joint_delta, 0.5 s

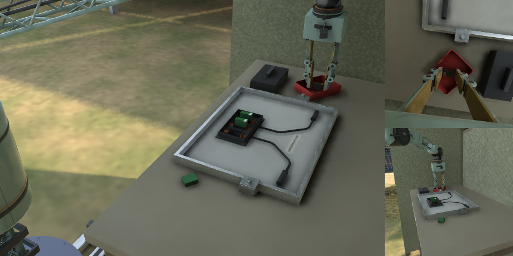R joints 44 73 32 0 71 -44, 832 -787 35, 5 -5 -100, 1 100 -5, 45. Torso joints 166. Base. Camera -409 -972 635, 73 40 -56, 48 -88 -1

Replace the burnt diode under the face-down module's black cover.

R500486499500514500500 B500500500
